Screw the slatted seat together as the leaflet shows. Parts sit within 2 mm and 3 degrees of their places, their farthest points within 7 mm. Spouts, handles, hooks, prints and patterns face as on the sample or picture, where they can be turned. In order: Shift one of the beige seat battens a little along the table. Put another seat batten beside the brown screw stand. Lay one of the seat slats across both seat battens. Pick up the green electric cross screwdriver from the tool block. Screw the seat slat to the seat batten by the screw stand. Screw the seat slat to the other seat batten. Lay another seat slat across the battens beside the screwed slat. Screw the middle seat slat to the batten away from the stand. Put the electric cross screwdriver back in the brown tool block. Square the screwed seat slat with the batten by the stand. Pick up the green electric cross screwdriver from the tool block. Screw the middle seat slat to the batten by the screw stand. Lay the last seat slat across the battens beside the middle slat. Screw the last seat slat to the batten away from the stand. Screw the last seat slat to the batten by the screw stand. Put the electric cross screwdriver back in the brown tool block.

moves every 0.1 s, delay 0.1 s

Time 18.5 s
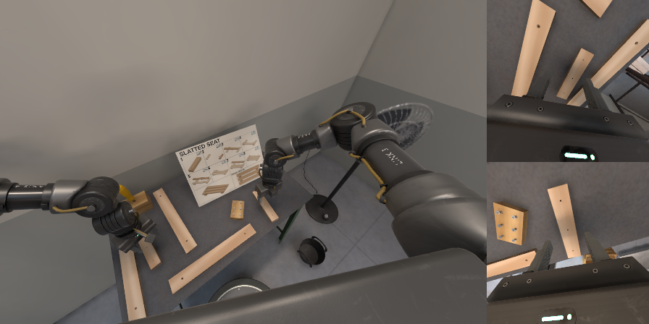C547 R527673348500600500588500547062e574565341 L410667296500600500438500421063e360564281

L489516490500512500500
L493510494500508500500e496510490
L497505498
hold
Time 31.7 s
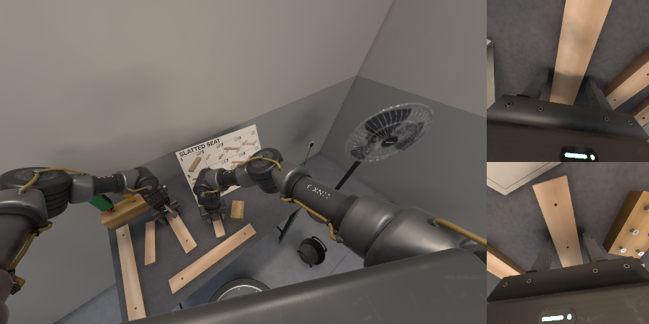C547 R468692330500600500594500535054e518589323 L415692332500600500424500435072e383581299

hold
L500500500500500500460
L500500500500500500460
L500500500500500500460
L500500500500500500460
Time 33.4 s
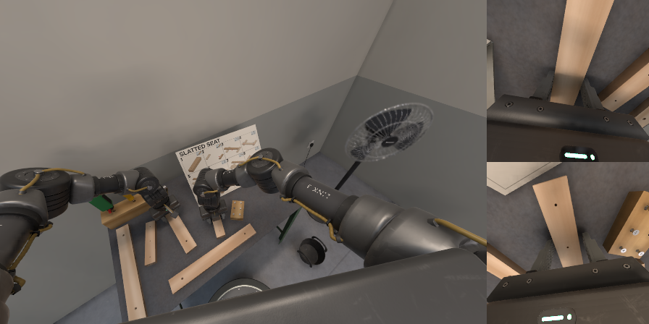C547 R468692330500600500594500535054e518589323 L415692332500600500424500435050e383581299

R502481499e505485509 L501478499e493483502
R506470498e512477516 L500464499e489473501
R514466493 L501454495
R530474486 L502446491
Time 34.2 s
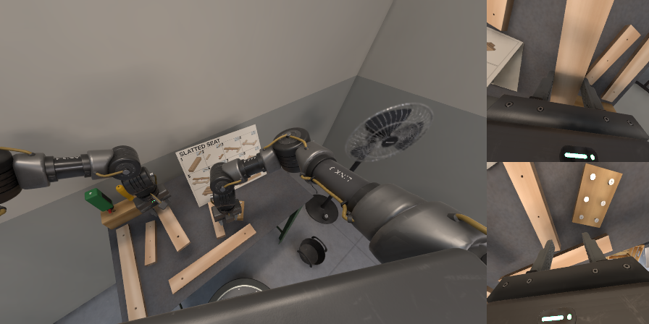C548 R489678321500600500594500535054e540581336 L416657326500600501424501434050e372558295

R552497476 L503441484e490459491
R553497475 L503441483e492459490
R553496475 L503440484e495451489
R553495475 L503440484e499448488
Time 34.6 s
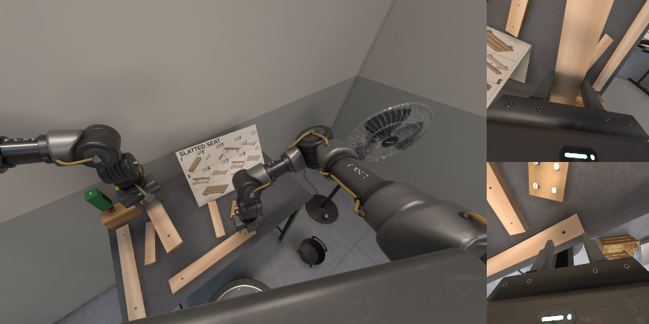C548 R510677312500600500594500535054e557581338 L417634320500600501424501435050e369541292

R552496476 L504440484e502442485
R548497478 L505440483e502447482
R541497481 L508445485499498500500e504456484
R530498486 L517473493499488500500e510480501
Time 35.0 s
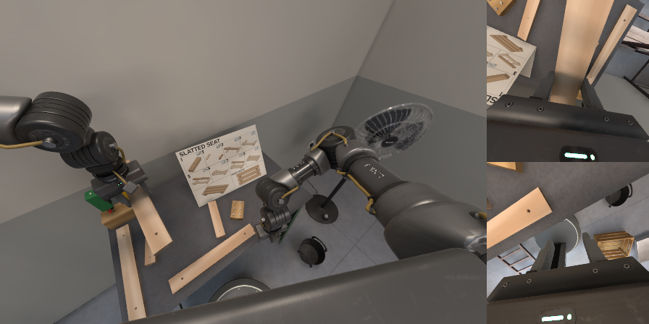C547 R528676303500600500594500535054e572582338 L419611314500600501425501434050e369521285

R518499491 L524506503499478500500e517501519
R509500497 L520536512499473500500e519522529
L511551517500473499500e513534526
R500500501 L504557518500473499500
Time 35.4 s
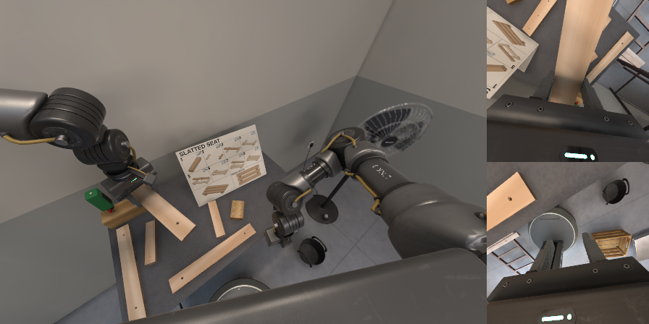C548 R533675301500600500594500535054e576582337 L426620317500600500450500413050e375526294

L502559517501473500500
L502558516501473500500
L503557516501474500500
L503558518500473500500
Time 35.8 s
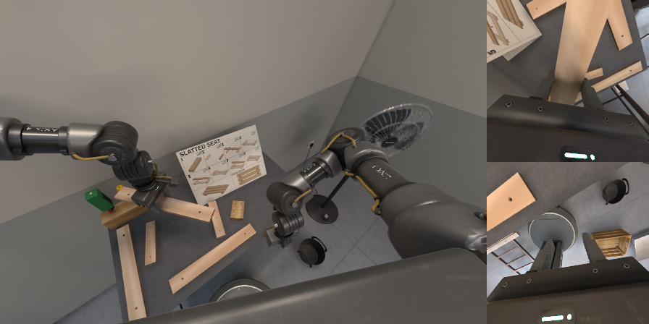C547 R533675301500600500594500535054e576582337 L427641323500600500481500402050e378540300

L503559519500473500500
L502559518500473500500
L502556516501475500500
L501549512501481500500
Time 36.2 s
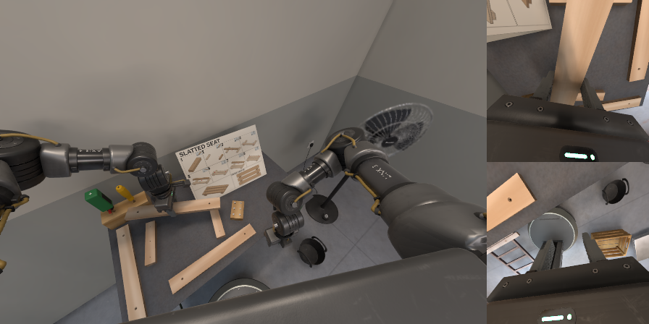C548 R533675301500600500594500535054e576582337 L428667330500600499522499402050e384563304

L501541508501487500500
L500531504
L500521502
L499510500
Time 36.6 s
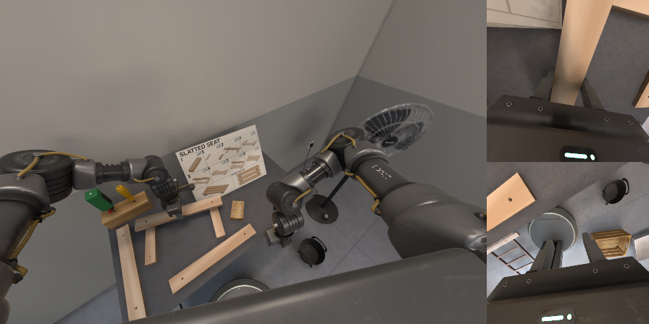C548 R533675301500600500593500535054e576582337 L428680332500600500533500405050e388574304

L500503500
hold
hold
L500503499500498500500
L499507499500496500500
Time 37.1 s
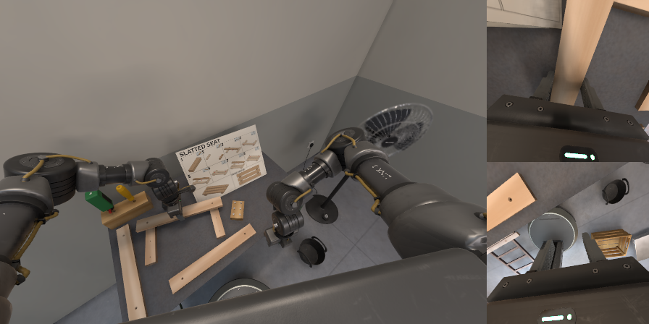C547 R533675301500600500594500535054e576582337 L428681333500600500533500405050e388575304

L499510499
L499510500
L500509500e504503502
L500506500
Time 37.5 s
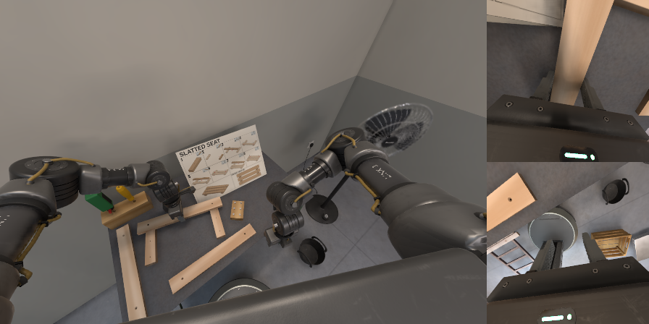C547 R533675301500600500594500535054e576582337 L428685332500600500536500407050e389578304

L501502500
hold
hold
hold
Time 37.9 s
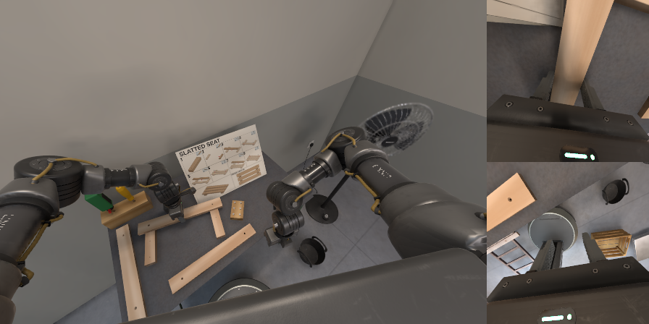C547 R533675301500600500593500535054e576582337 L428686332500600500536500407050e390577305

L500500500500500500515
hold
hold
hold
hold
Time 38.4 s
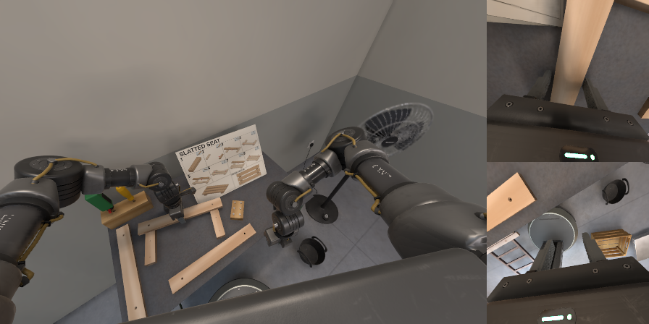C547 R533675301500600500594500535054e576582337 L428686332500600500536500407065e390577305

hold
L500500499
L500499499
L500491500
L498480500
L490468500500499500500
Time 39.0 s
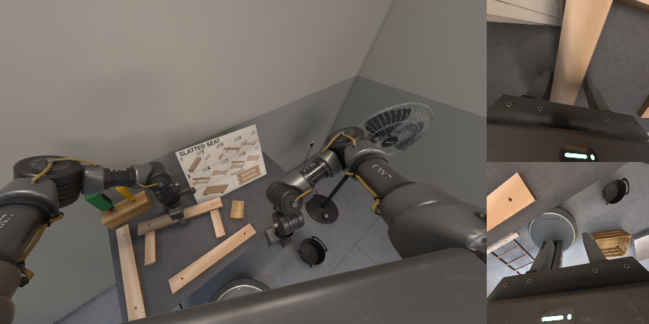C547 R533675301500600500594500535054e576582337 L428685332500600500536500407065e389577305

L480460500500497500500
L468457500500496500500
L459457500499496500497
L455458500499495500500e467466478
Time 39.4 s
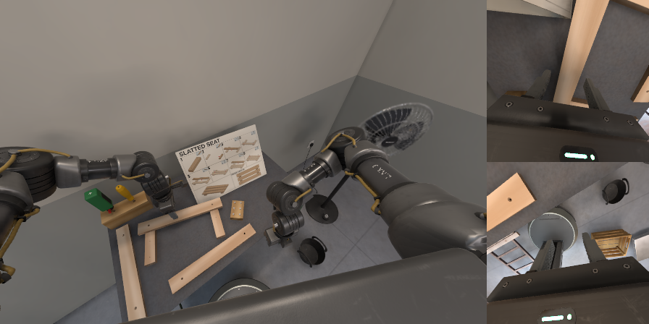C547 R533675301500600500594500535054e576582337 L419669332500600500539500408065e377564300

L455458500500495500500e470467478
L456459500500495500500e472470477
L456459500500495500500e474472475
L456459500499496500500e478474476
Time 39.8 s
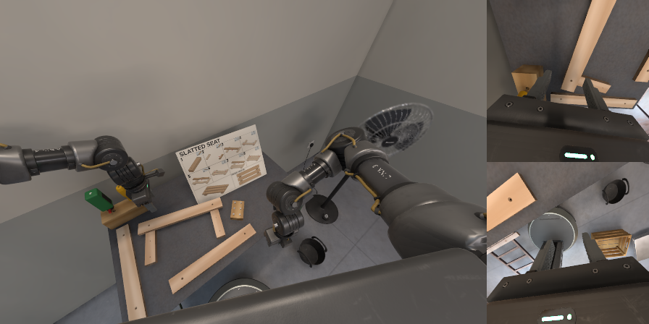C547 R533675301500600500594500535054e576582337 L401652332500600500545500411062e366552290

L455460500499496500500e480475476
L453464500500495500500e483477476
L450467501500494500500
L447473500500495501500
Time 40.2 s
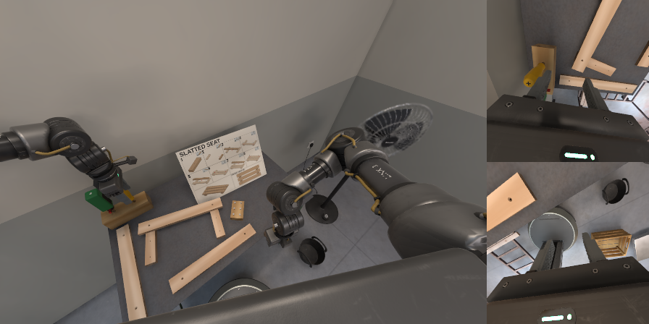C547 R533675301500600500593500535054e576582338 L383637332501600500551500414062e359542280

L445477501500495501500
L447487500500495501500
L453493500500496500500
L465497499500497500500
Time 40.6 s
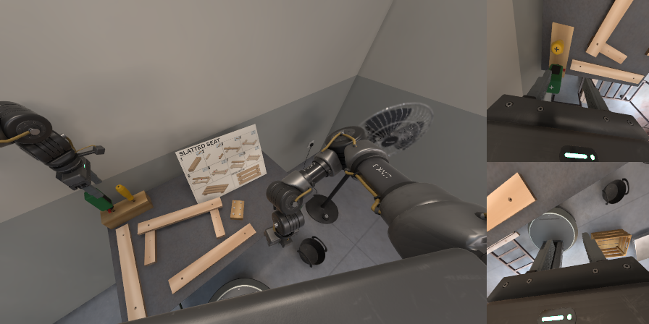C547 R533675301500600500593500535054e576581338 L362629332500600500557500418062e355540275

L477498500
L489500500
hold
hold
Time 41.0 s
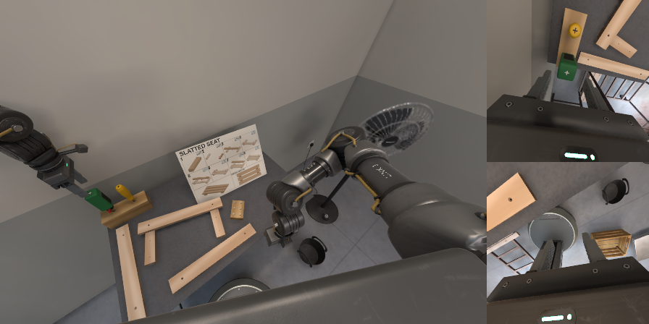C547 R533675301500600500594500535054e576581338 L354628332501600500558500419062e355540274

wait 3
L500500500
hold
hold
L500507500
L500515500
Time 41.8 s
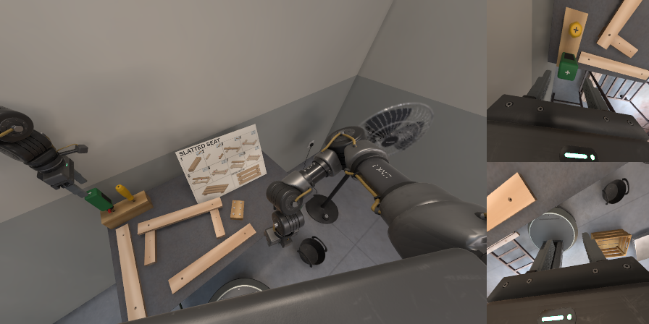C547 R533675301500600500594500535054e576581338 L354628332500600500558500419062e355540274

L500526499
L500532500e503513507
L500537500e504516508
L500537500e502519506
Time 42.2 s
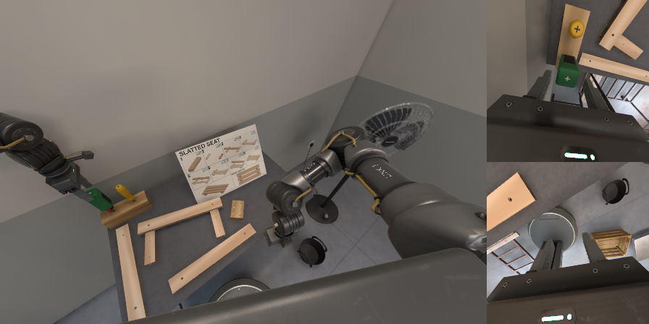C547 R533675301500600500593500535054e576582337 L354639332500600500558500419062e356546277

L500535499
L500531499500500501500
L500525499
L501516500
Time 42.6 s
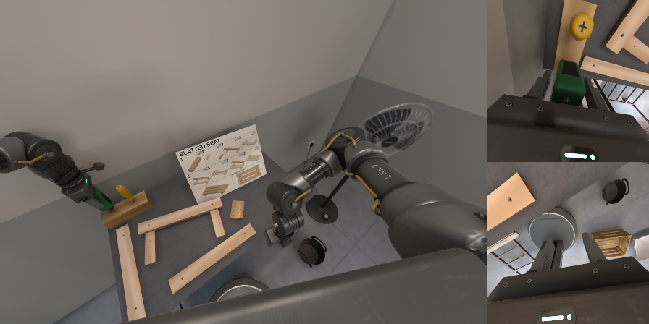C547 R533675301500600500594500535054e576582337 L353653332500600500558500419062e357554279

L500507500
L500502500
hold
hold
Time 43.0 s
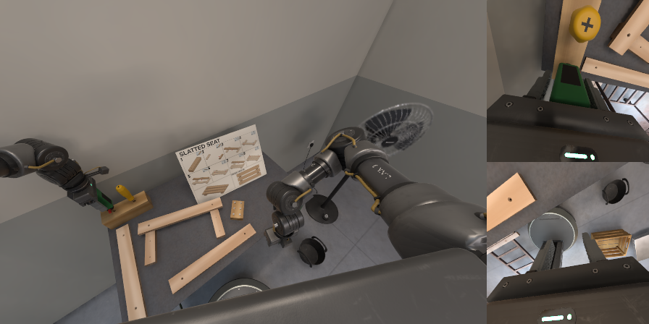C547 R533675301500600500594500535054e576582337 L353656332499600500558500419062e357555279

L501500500500500500460
L501500500500500500460
L500500500500500500460
L500499500500500500460
L500500499500500500460
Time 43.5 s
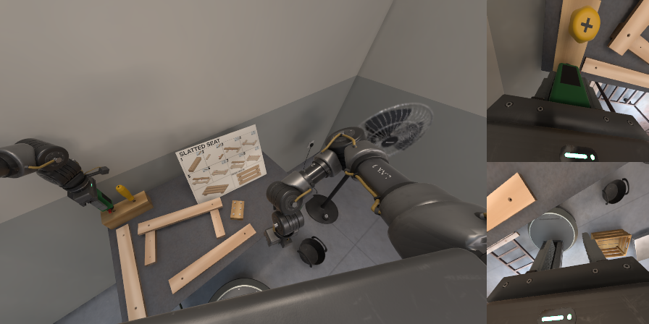C548 R533675301500600500594500535054e576582337 L353656332499600500558500419042e357555279

L501500499500500500490
L500500499500500499490
L500500500499500499490
hold
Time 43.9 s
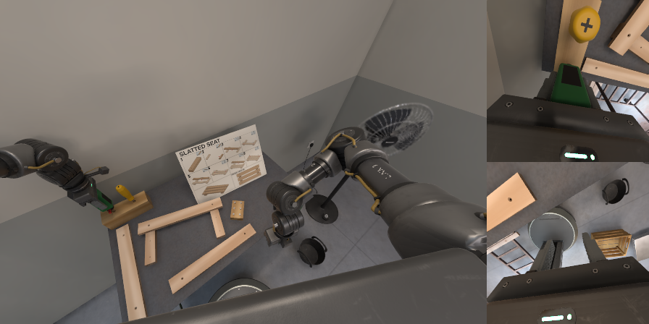C547 R533675301500600500594500535054e576582337 L353656332499600500558501419042e357555279

hold
L501500499500500500500
hold
hold
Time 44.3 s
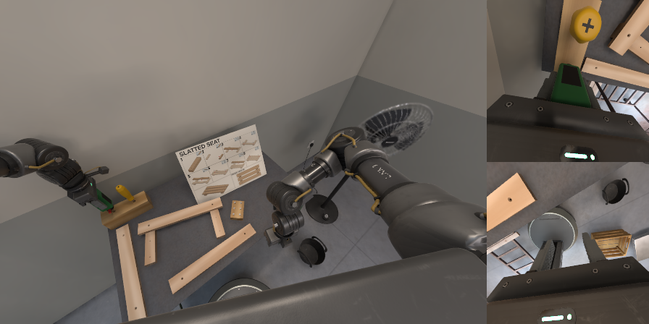C547 R533675301500600500594500535054e576582337 L353656332499600500558500419042e357555279

hold
L500493500
L501484500
L501470500
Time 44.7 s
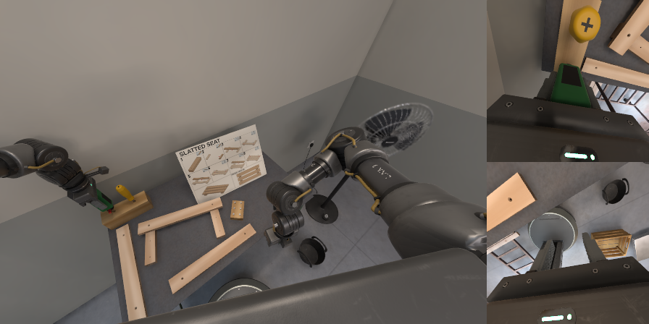C548 R533675301500600500594500535054e576582337 L353655332500600500558500419042e357554279

L501461499
L500458499
L500463500
L500473500e500483498
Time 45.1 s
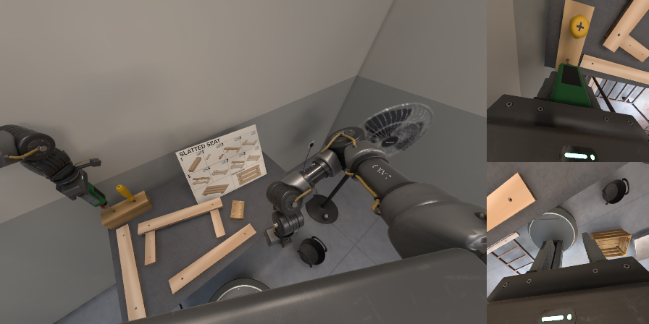C547 R533675301500600500594500535054e576582337 L353643332500600500558500419042e356548276

L500483501
L500491500
L501495500
hold
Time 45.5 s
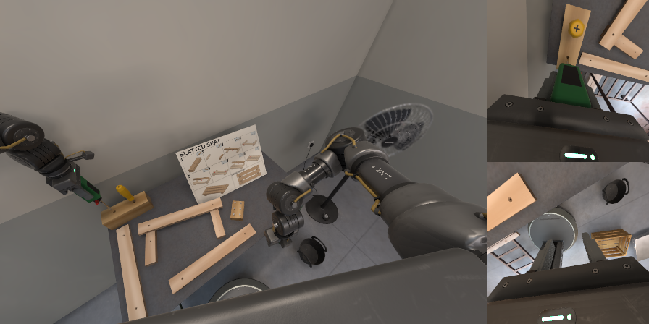C548 R533676301500600500594500535054e576582337 L353636332500600500558500419042e356544275

hold
hold
L502490498
L506482494
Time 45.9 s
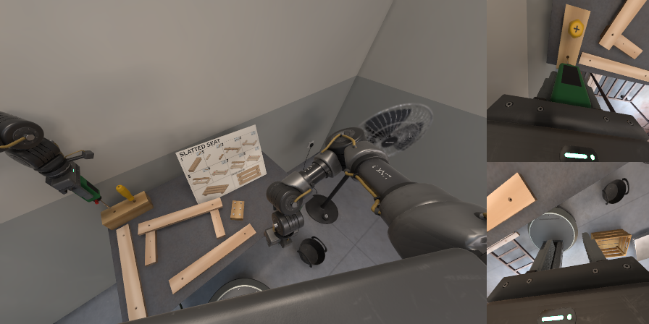C548 R533675301500600500594500535054e576582337 L354635332500600500558500419042e356544276

L519481482
L534487470
L547494469
L555499476e498497495
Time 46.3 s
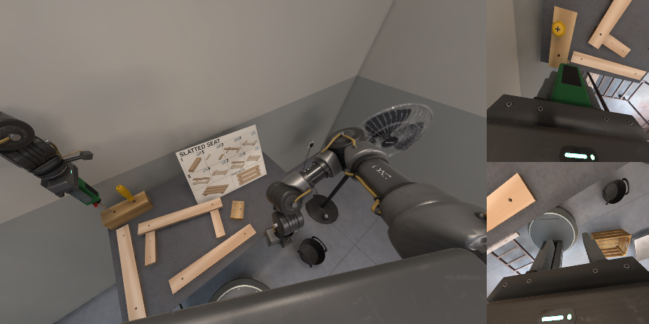C547 R533675301500600500594500535054e576582337 L365629323499600500559501419042e351541268

L559503490
L561504503
L563505511
L562505512
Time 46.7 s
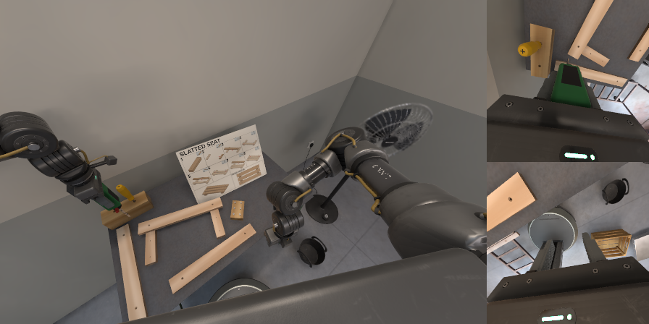C548 R533675301500600500593500535054e576582337 L388631322499600500558500419042e356540276

L561504511e529500539
L561504510e534498540
L560504510e539493540
L561505511e542494539
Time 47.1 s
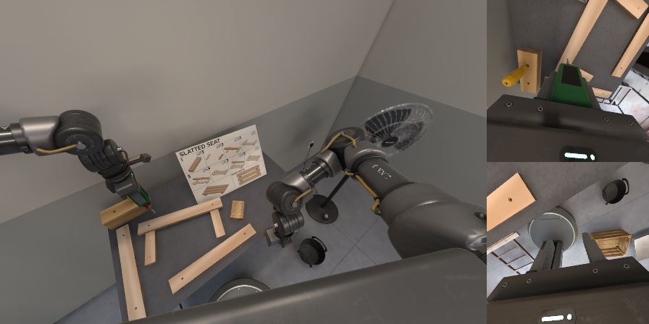C547 R533675301500600500594500535054e576582337 L412633327500600500559500419042e369540292

L561504512e545497537
L561505512e546501534
L560504511
L561504511
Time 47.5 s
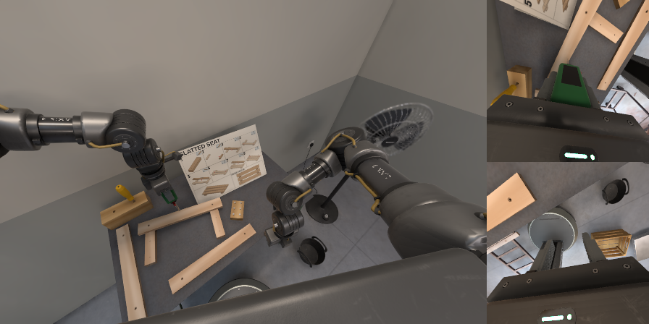C548 R533675301500600500593500535054e576582337 L436635332500600499559500419042e388540306

L561504511
L560505511
L561504511e554505519
L560504511e558506516
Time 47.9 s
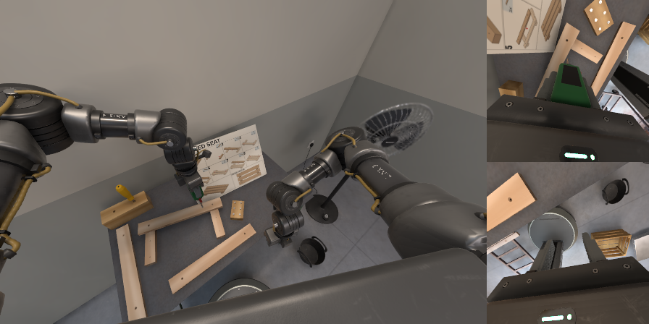C548 R533675301500600500594500535054e576582337 L457637336500600499559500419042e404543314

L560504511e558505512
L559504511
L551505509
L541505508
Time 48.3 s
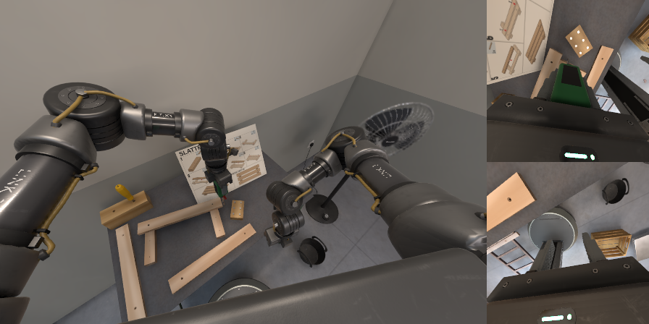C548 R533674301500600500594500535054e575581337 L483639341500600499558500419042e431545320

L525509505
L511510502
L502508500
L500504500
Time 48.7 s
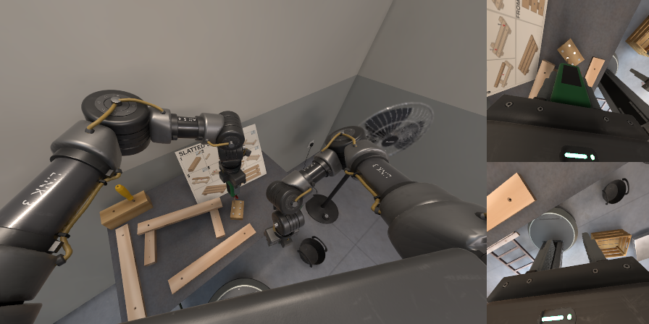C548 R533674301500600500594500535054e575581337 L490643342500600500558500419042e438548320

hold
hold
hold
hold
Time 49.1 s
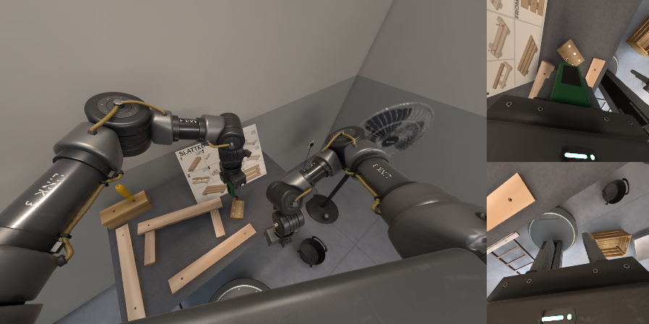C548 R533674301500600500594500535054e576581338 L490643342500600500558500419042e439549320

L499498499
hold
L499498499
hold
hold
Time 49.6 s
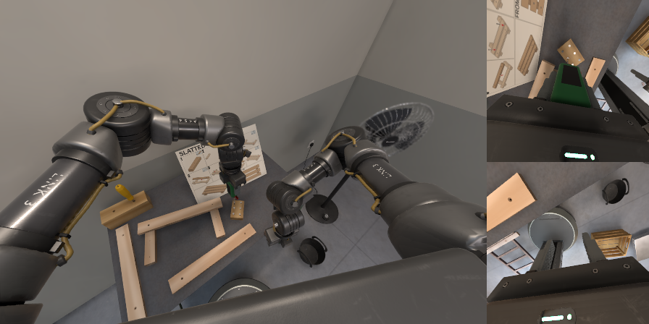C548 R533674301500600500594500535054e576581338 L490643342500600500558500419042e439549320

hold
L498504498
L497509496
L497513496
L498512498
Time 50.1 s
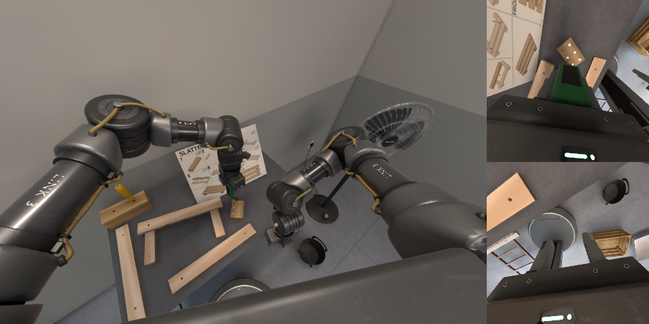C548 R533674301500600500594500535054e576581338 L489646341500600500558500419042e438551320

L499511499
L500508499
L500506500
L500506500
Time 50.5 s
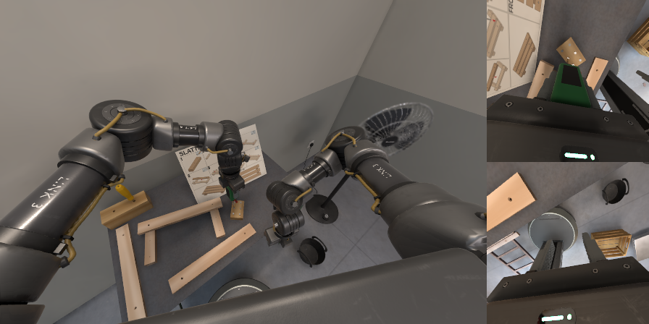C547 R533674301500600500593500535054e576581338 L488649341500600500558500419042e438553321

hold
hold
hold
R491501503501500503460 L500496500
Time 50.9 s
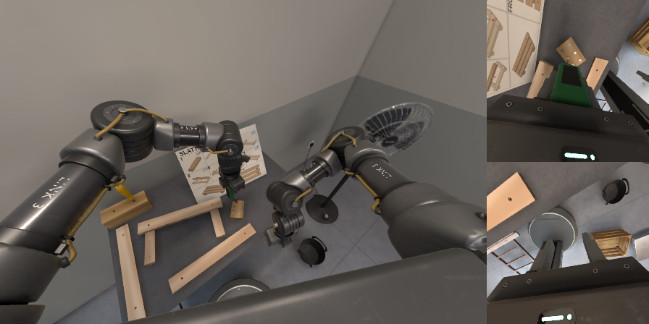C547 R533674301500600500594500535054e576581338 L489649341500600500559500419042e438554320

R479501506503500506460 L499487500e497488501
R461502510507501510460 L499472501e496477500
R447502513509500513460 L496461500e494471499
R440502513511500515470 L484463502e482475499
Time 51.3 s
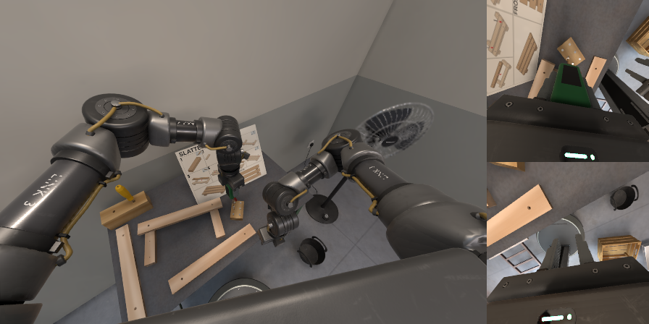C548 R520676304488599507593509535016e572585336 L488641341500600500558500419042e436547319

R437502514511500516500 L469471505e470480498
R436502515511500517500 L456485508e461485496
R436502516511500517500 L451496510
R437501516511500517500e490522489 L454501509
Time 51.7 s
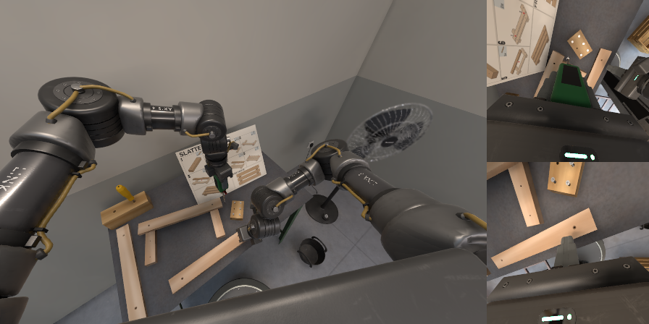C548 R495677310467592521590523538000e566593334 L473634344500600500558500419042e423541319

R441501515511501516500e490519489 L464502507
R451503512510501514500 L478505504
R464505509508500511500 L489509501
R479509505 L497507500
